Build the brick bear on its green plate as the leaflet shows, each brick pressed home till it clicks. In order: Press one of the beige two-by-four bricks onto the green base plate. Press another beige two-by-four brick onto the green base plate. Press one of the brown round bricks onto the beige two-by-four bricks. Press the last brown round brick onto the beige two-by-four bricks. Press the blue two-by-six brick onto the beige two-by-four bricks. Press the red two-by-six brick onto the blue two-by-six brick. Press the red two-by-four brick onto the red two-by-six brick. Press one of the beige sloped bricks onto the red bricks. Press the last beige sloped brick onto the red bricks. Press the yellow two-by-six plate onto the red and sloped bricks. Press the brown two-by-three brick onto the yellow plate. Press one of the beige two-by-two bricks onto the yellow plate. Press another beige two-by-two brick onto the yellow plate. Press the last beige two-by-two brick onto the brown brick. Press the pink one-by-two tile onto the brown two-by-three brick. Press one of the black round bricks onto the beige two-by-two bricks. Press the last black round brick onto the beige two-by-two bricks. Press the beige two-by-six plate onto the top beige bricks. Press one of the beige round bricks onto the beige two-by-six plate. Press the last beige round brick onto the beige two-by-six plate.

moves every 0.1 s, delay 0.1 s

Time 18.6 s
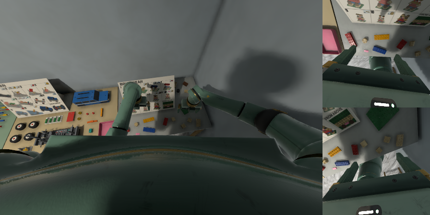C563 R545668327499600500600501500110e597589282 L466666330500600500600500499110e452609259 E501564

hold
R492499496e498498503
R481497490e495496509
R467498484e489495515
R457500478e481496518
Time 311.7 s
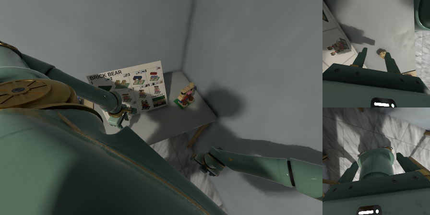C554 R558673274500600500577500436110e600565247 L448642323500600500477500403051e393540320 E540554

L484511486500499500500e498498497
L490506491e499499500
L494503495
L497502498
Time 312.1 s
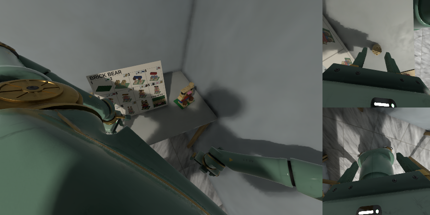C554 R558673274500600500577500436110e600565247 L441647316500600500478500402051e392538319 E540554

hold
hold
hold
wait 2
L499508500500503501500
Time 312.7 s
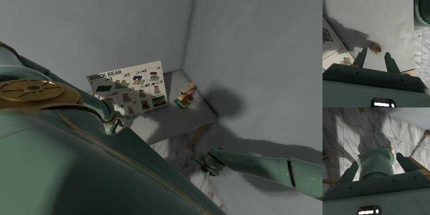C554 R558673274500600500577500436110e600565247 L440647316500600500478500402051e392538319 E540554

L498516499499505501500
L498518499499504500500
L499515500500502500500
L500510500
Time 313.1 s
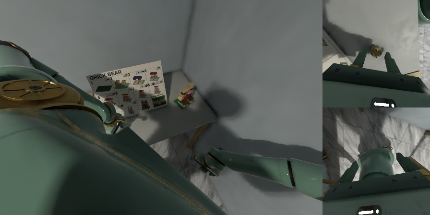C554 R558673274500600500577500436110e600565247 L439653315499600499473499404051e395541322 E540554

L500506499
hold
hold
hold
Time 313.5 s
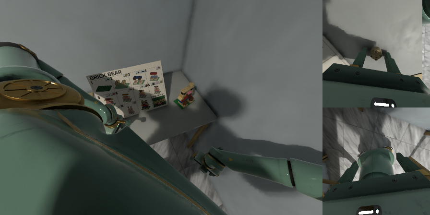C554 R558673274500600500577500436110e600565247 L439656315499600499473499404051e397543324 E540554

L501499500500500500460
L501500500500500500460
L500500500500500500466
hold
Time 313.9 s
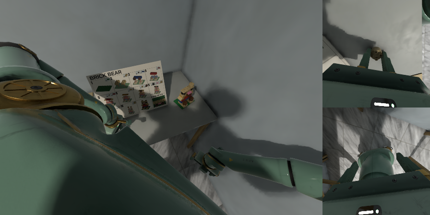C554 R558673274500600500577500436110e600565247 L440655315499600499473499404030e397543324 E540554

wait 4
L500485500
L503472501
L514472508
L527480516500501500500
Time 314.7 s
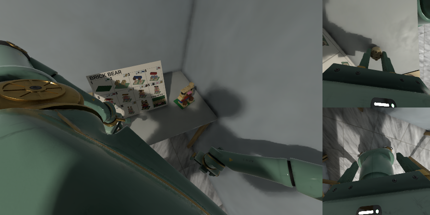C554 R558673274500600500577500436110e600565247 L440652315499600499473499404030e394540321 E540554

L538483523
L542483525500501500500
L544482526500501500500
L543481526500502500500
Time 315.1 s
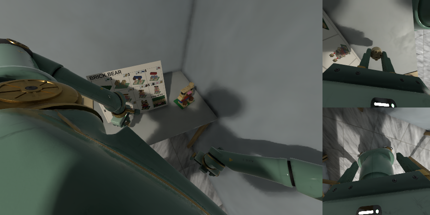C554 R558673274500600500577500436110e600565247 L451643323499600499472499404030e398542325 E540554

L543481526
L543482526
L543483526501501500500
L544483526501502500500
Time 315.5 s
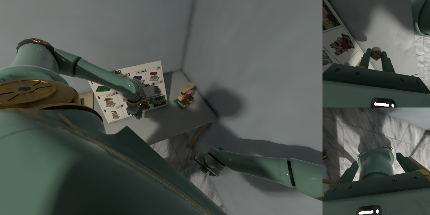C554 R558673274500600500577500436110e600565247 L472634335499600499470499405030e409545335 E540554

L544483526
L544483526500501499500
L544484526500502499500
L544485527
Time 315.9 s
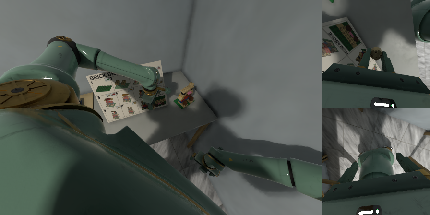C554 R558673274500600500577500436110e599565247 L490627346499600499468499405030e423547343 E540554

L544486527501501500500
L544487527501501500500
L544487526
L544486526501501500500
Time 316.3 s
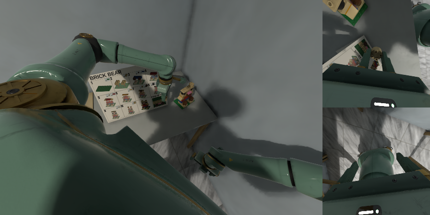C554 R558673274500600500577500436110e600565247 L508622358499600499466499406030e440547349 E540554

L544487527501502500500
L544487527
L537489522
L529491517501501499500
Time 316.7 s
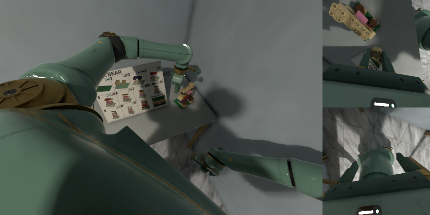C554 R558673274500600500577500436110e600565247 L527617369498600499464498407030e460547350 E540554

L519494512
L512496508
L506498505
L502499503
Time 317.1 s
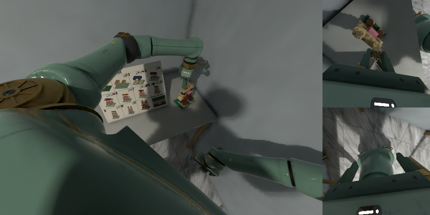C554 R558673274500600500577500436110e599565247 L536614374499600499463499407030e471546349 E540554

hold
hold
hold
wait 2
L500512498
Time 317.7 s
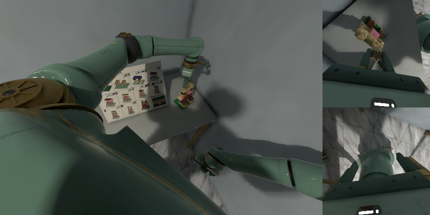C554 R558673274500600500577500436110e599565247 L537614375499600500463499407030e471547349 E540554

L500522496
L500520497
L500509499
L500504499
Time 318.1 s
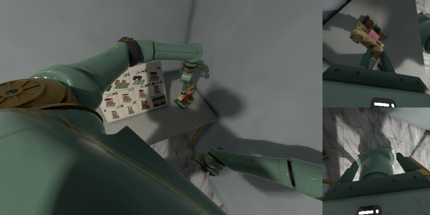C554 R558673274500600500577500436110e600565247 L537619375499600500463499407030e472550348 E540554

L499502499
L499502500
L499502500
L500504500
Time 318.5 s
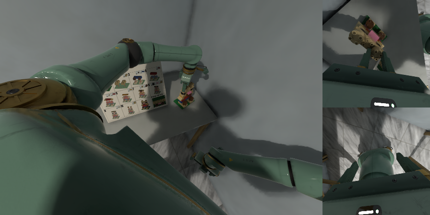C554 R558673274500600500577500436110e600565247 L537621375499600500463499407030e472551348 E540554

L500507500
L499509500
hold
L499504500
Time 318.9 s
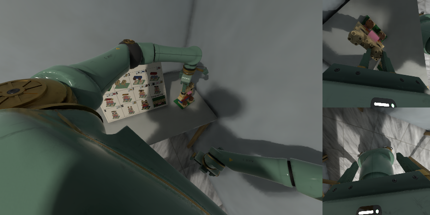C554 R558673274500600500577500436110e600565247 L537622375499600500463499407030e473551348 E540554

L499502500
L499501500
hold
hold
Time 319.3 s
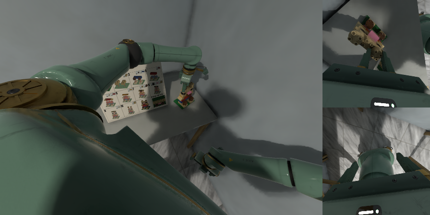C554 R558673274500600500577500436110e599565247 L537622375499600500463499407030e472551348 E540554

L500501500500500500515
L500500500500500500513
hold
hold
hold
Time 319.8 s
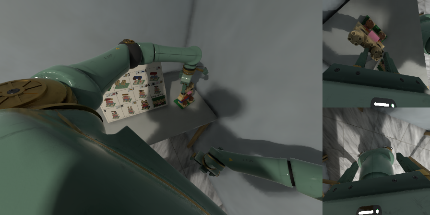C554 R558673274500600500577500436110e600565247 L537622375499600500463499407043e472551348 E540554

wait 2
L499488499
L497477498
L486474493e481482507
L474479486
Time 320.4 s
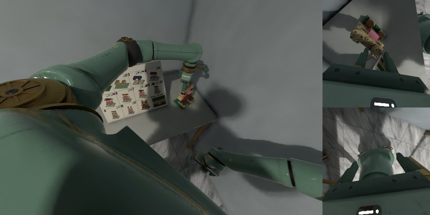C554 R558673274500600500577500436110e599565247 L537618374499600500463500407043e471549348 E540554

L463480482
L458480479
L456482477
L457484477
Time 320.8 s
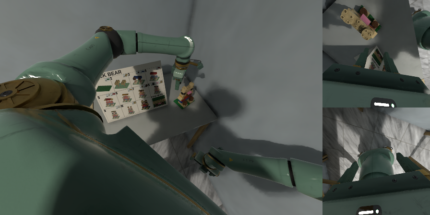C554 R558673274500600500577500436110e600565247 L523609368500600501463500407043e454542351 E540554

L462488480
L469491484
L478495489
L487497493
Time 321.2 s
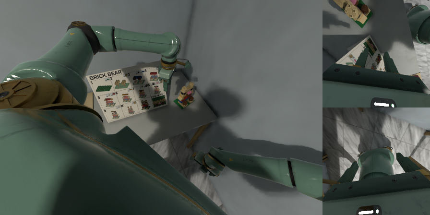C554 R558673274500600500577500436110e600565247 L508604359500600500463500407043e437539349 E540554

L493499496
L496499497
hold
hold
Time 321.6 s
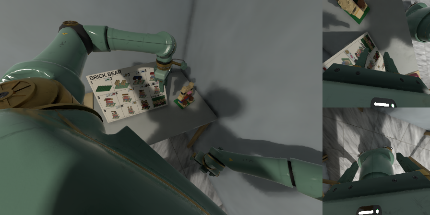C554 R558673274500600500577500436110e600565247 L504603357499600500463500407043e433539348 E540554

hold
hold
hold
hold
